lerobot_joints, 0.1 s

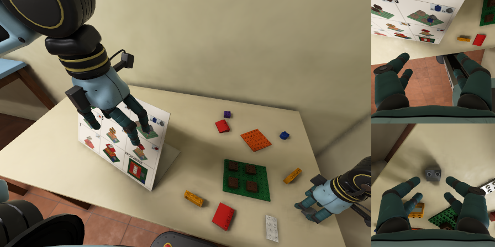R joints 101 88 -121 130 -102 75 85, 340 -328 40, 0 0 -100, -75 66 0, 47, tips 19 -32 131, 19 32 131, -19 31 131, -19 -31 131. L joints 121 66 -82 131 124 -107 152, 302 209 311, 0 0 -100, -17 -99 0, 89, tips 19 53 131, 19 -52 131, -19 -52 131, -19 52 131. Torso joints 605. Base. Head 14 49. Camera 128 18 563, 64 16 -75, 24 -97 0
{"right_j1.pos": 101.2, "right_j2.pos": 87.7, "right_j3.pos": -120.6, "right_j4.pos": 129.6, "right_j5.pos": -102.3, "right_j6.pos": 74.7, "right_j7.pos": 85.0, "right_grip.pos": 42, "right_thumb_x.pos": 18.6, "right_thumb_y.pos": -31.6, "right_thumb_z.pos": 130.7, "right_index_x.pos": 18.6, "right_index_y.pos": 31.5, "right_index_z.pos": 130.8, "right_middle_x.pos": -18.6, "right_middle_y.pos": 31.0, "right_middle_z.pos": 131.1, "right_ring_x.pos": -18.6, "right_ring_y.pos": -30.8, "right_ring_z.pos": 130.5, "left_j1.pos": 120.6, "left_j2.pos": 65.7, "left_j3.pos": -82.3, "left_j4.pos": 131.2, "left_j5.pos": 124.0, "left_j6.pos": -106.9, "left_j7.pos": 152.2, "left_grip.pos": 80, "left_thumb_x.pos": 18.6, "left_thumb_y.pos": 52.8, "left_thumb_z.pos": 131.1, "left_index_x.pos": 18.6, "left_index_y.pos": -52.4, "left_index_z.pos": 131.2, "left_middle_x.pos": -18.6, "left_middle_y.pos": -52.4, "left_middle_z.pos": 131.2, "left_ring_x.pos": -18.6, "left_ring_y.pos": 52.4, "left_ring_z.pos": 131.2, "t1.pos": 605.1, "forward.pos": 0.0, "left.pos": 0.0, "turn_left.pos": 0.0, "pan.pos": 13.9, "tilt.pos": 48.5}

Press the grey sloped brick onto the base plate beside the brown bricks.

{"right_j1.pos": 98.8, "right_j2.pos": 86.2, "right_j3.pos": -122.0, "right_j4.pos": 128.2, "right_j5.pos": -104.3, "right_j6.pos": 71.5, "right_j7.pos": 85.8, "right_grip.pos": 42, "right_thumb_x.pos": 18.9, "right_thumb_y.pos": -32.1, "right_thumb_z.pos": 130.7, "right_index_x.pos": 18.6, "right_index_y.pos": 31.5, "right_index_z.pos": 130.7, "right_middle_x.pos": -18.6, "right_middle_y.pos": 31.4, "right_middle_z.pos": 131.0, "right_ring_x.pos": -18.6, "right_ring_y.pos": -31.3, "right_ring_z.pos": 130.5, "left_j1.pos": 120.6, "left_j2.pos": 65.7, "left_j3.pos": -82.3, "left_j4.pos": 131.3, "left_j5.pos": 124.0, "left_j6.pos": -106.9, "left_j7.pos": 152.2, "left_grip.pos": 80, "left_thumb_x.pos": 18.6, "left_thumb_y.pos": 52.5, "left_thumb_z.pos": 131.1, "left_index_x.pos": 18.6, "left_index_y.pos": -52.9, "left_index_z.pos": 131.3, "left_middle_x.pos": -18.6, "left_middle_y.pos": -52.9, "left_middle_z.pos": 131.3, "left_ring_x.pos": -18.6, "left_ring_y.pos": 52.9, "left_ring_z.pos": 131.3, "t1.pos": 605.2, "forward.pos": -0.1, "left.pos": 0.0, "turn_left.pos": 0.0, "pan.pos": 13.9, "tilt.pos": 48.5}
